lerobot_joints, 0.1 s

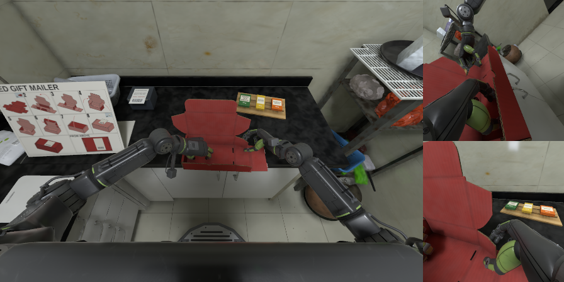R joints 7 37 -24 103 50 -36 34, 481 -151 834, 11 64 -76, 99 -3 12, 39, tips 15 20 125, 23 74 126, 6 74 125, -10 40 67, -22 39 60. L joints 33 35 -57 105 55 -53 -35, 428 51 812, 25 -1 -97, -14 99 -4, 41, tips 15 -19 124, 24 -75 125, 6 -75 125, -10 -40 66, -21 -39 59. Torso joints 454. Base. Head 0 55. Camera 91 0 1412, 57 0 -82, 0 -100 0
{"right_j1.pos": 7.0, "right_j2.pos": 37.2, "right_j3.pos": -23.5, "right_j4.pos": 103.2, "right_j5.pos": 49.9, "right_j6.pos": -36.5, "right_j7.pos": 33.9, "right_grip.pos": 40, "right_thumb_x.pos": 15.3, "right_thumb_y.pos": 20.1, "right_thumb_z.pos": 124.7, "right_index_x.pos": 23.4, "right_index_y.pos": 74.0, "right_index_z.pos": 125.8, "right_middle_x.pos": 6.5, "right_middle_y.pos": 74.0, "right_middle_z.pos": 125.4, "right_ring_x.pos": -10.1, "right_ring_y.pos": 40.0, "right_ring_z.pos": 66.5, "right_little_x.pos": -21.6, "right_little_y.pos": 39.1, "right_little_z.pos": 60.0, "left_j1.pos": 33.2, "left_j2.pos": 34.9, "left_j3.pos": -57.0, "left_j4.pos": 104.5, "left_j5.pos": 54.9, "left_j6.pos": -53.3, "left_j7.pos": -35.0, "left_grip.pos": 43, "left_thumb_x.pos": 15.2, "left_thumb_y.pos": -18.9, "left_thumb_z.pos": 124.5, "left_index_x.pos": 23.6, "left_index_y.pos": -75.0, "left_index_z.pos": 125.5, "left_middle_x.pos": 6.4, "left_middle_y.pos": -75.3, "left_middle_z.pos": 125.3, "left_ring_x.pos": -9.8, "left_ring_y.pos": -40.2, "left_ring_z.pos": 66.0, "left_little_x.pos": -21.1, "left_little_y.pos": -39.1, "left_little_z.pos": 59.1, "t1.pos": 453.9, "forward.pos": 0.0, "left.pos": 0.0, "turn_left.pos": 0.0, "pan.pos": 0.1, "tilt.pos": 55.0}

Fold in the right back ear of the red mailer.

{"right_j1.pos": 2.3, "right_j2.pos": 37.0, "right_j3.pos": -22.1, "right_j4.pos": 108.1, "right_j5.pos": 45.7, "right_j6.pos": -36.8, "right_j7.pos": 36.7, "right_grip.pos": 41, "right_thumb_x.pos": 15.4, "right_thumb_y.pos": 19.9, "right_thumb_z.pos": 124.8, "right_index_x.pos": 23.4, "right_index_y.pos": 74.2, "right_index_z.pos": 125.8, "right_middle_x.pos": 6.4, "right_middle_y.pos": 74.3, "right_middle_z.pos": 125.8, "right_ring_x.pos": -10.1, "right_ring_y.pos": 40.0, "right_ring_z.pos": 66.6, "right_little_x.pos": -21.4, "right_little_y.pos": 39.1, "right_little_z.pos": 60.1, "left_j1.pos": 32.3, "left_j2.pos": 35.0, "left_j3.pos": -57.3, "left_j4.pos": 102.7, "left_j5.pos": 56.5, "left_j6.pos": -50.9, "left_j7.pos": -37.4, "left_grip.pos": 27, "left_thumb_x.pos": 18.0, "left_thumb_y.pos": -24.7, "left_thumb_z.pos": 123.9, "left_index_x.pos": 23.6, "left_index_y.pos": -75.0, "left_index_z.pos": 125.5, "left_middle_x.pos": 6.3, "left_middle_y.pos": -75.3, "left_middle_z.pos": 125.2, "left_ring_x.pos": -9.8, "left_ring_y.pos": -40.2, "left_ring_z.pos": 65.6, "left_little_x.pos": -21.1, "left_little_y.pos": -39.1, "left_little_z.pos": 59.0, "t1.pos": 453.5, "forward.pos": 0.1, "left.pos": -0.1, "turn_left.pos": 0.0, "pan.pos": 0.2, "tilt.pos": 55.0}
